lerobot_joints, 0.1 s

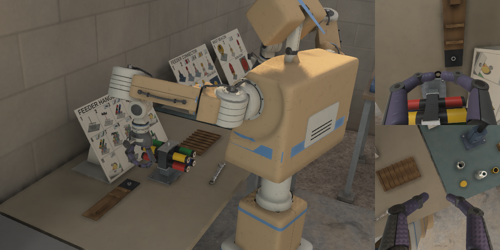R joints 130 57 -121 127 -75 -1 -104, 387 -366 243, 34 -6 -94, -17 -99 0, 34, tips 0 -26 146, 0 25 146. L joints 100 34 -117 100 -67 3 -12, 396 274 100, 1 0 -100, 97 23 1, 9, tips 0 14 131, 0 -12 131. Torso joints 589. Base. Camera -616 1138 894, 61 -67 -43, -72 -69 4
{"right_j1.pos": 130.1, "right_j2.pos": 57.2, "right_j3.pos": -121.1, "right_j4.pos": 127.4, "right_j5.pos": -75.4, "right_j6.pos": -1.4, "right_j7.pos": -103.7, "right_grip.pos": 27, "right_thumb_x.pos": 0.0, "right_thumb_y.pos": -25.6, "right_thumb_z.pos": 145.9, "right_index_x.pos": 0.0, "right_index_y.pos": 25.1, "right_index_z.pos": 146.1, "left_j1.pos": 99.8, "left_j2.pos": 34.1, "left_j3.pos": -117.2, "left_j4.pos": 99.6, "left_j5.pos": -66.9, "left_j6.pos": 3.3, "left_j7.pos": -12.1, "left_grip.pos": 7, "left_thumb_x.pos": 0.0, "left_thumb_y.pos": 13.8, "left_thumb_z.pos": 130.5, "left_index_x.pos": 0.0, "left_index_y.pos": -11.5, "left_index_z.pos": 130.8, "t1.pos": 589.4, "forward.pos": 0.0, "left.pos": 0.0, "turn_left.pos": 0.0}

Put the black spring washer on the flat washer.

{"right_j1.pos": 130.1, "right_j2.pos": 57.3, "right_j3.pos": -121.1, "right_j4.pos": 127.4, "right_j5.pos": -75.4, "right_j6.pos": -1.3, "right_j7.pos": -103.7, "right_grip.pos": 27, "right_thumb_x.pos": 0.0, "right_thumb_y.pos": -25.3, "right_thumb_z.pos": 145.9, "right_index_x.pos": 0.0, "right_index_y.pos": 24.6, "right_index_z.pos": 146.0, "left_j1.pos": 103.0, "left_j2.pos": 28.3, "left_j3.pos": -114.1, "left_j4.pos": 103.6, "left_j5.pos": -69.9, "left_j6.pos": 6.4, "left_j7.pos": -2.5, "left_grip.pos": 0, "left_thumb_x.pos": 0.0, "left_thumb_y.pos": 10.9, "left_thumb_z.pos": 128.3, "left_index_x.pos": 0.0, "left_index_y.pos": -6.3, "left_index_z.pos": 128.3, "t1.pos": 588.9, "forward.pos": 0.0, "left.pos": -0.1, "turn_left.pos": 0.0}
